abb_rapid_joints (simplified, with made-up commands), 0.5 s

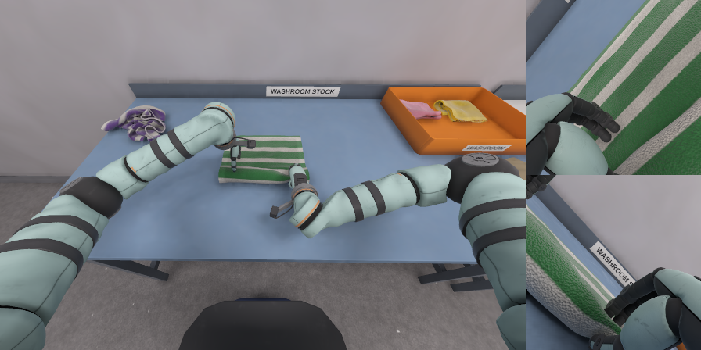R joints 83 48 -96 124 35 -113 150, 525 -94 824, 53 -1 -85, 85 -2 53, 14, tips 13 25 104, 18 52 106, 4 52 105. L joints 70 36 -46 94 83 -113 94, 573 89 844, -22 0 -98, -98 2 22, 53, tips 13 -7 105, 18 -72 105, 3 -72 106. Torso joints 172. Base. Head 0 40. Camera 190 0 1279, 60 0 -80, 0 -100 0
T_ROB_R: MoveAbsJ [82.7,47.5,-95.9,123.9,34.9,-112.9,149.6], v10, fine, tool0;
T_ROB_R: g_MoveTo 14.0;
T_ROB_R: Set_thumb [13.3,25.4,104.4];
T_ROB_R: Set_index [17.6,51.7,105.6];
T_ROB_R: Set_middle [3.8,52.5,105.1];
T_ROB_L: MoveAbsJ [70.3,36.5,-46.4,94.3,83.1,-112.8,94.4], v10, fine, tool0;
T_ROB_L: g_MoveTo 52.9;
T_ROB_L: Set_thumb [12.8,-6.6,104.9];
T_ROB_L: Set_index [17.9,-72.2,105.2];
T_ROB_L: Set_middle [3.4,-71.8,105.6];
Set_torso [172.1];
Set_base [0.0,0.0,0.0];
Set_head [0.0,40.1];

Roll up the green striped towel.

T_ROB_R: MoveAbsJ [82.7,47.5,-95.9,123.8,34.9,-112.7,149.5], v10, fine, tool0;
T_ROB_R: g_MoveTo 9.9;
T_ROB_R: Set_thumb [12.5,28.6,104.2];
T_ROB_R: Set_index [17.6,50.1,105.1];
T_ROB_R: Set_middle [3.8,51.4,104.8];
T_ROB_L: MoveAbsJ [67.1,40.0,-47.1,108.2,71.0,-112.1,100.7], v150, fine, tool0;
T_ROB_L: Set_thumb [12.6,-6.9,104.9];
T_ROB_L: Set_index [17.9,-72.3,105.2];
T_ROB_L: Set_middle [3.4,-72.0,105.7];
Set_base [0.0,-0.1,0.0];
